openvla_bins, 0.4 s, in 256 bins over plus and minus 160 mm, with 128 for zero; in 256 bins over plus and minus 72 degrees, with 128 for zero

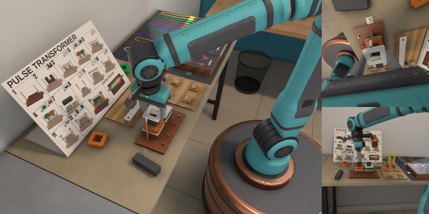R -24 16 860, 7 61 79, -90 -30 31, 57. Camera 726, 0 -71 -70

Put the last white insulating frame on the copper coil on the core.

128 132 131 128 128 128 109
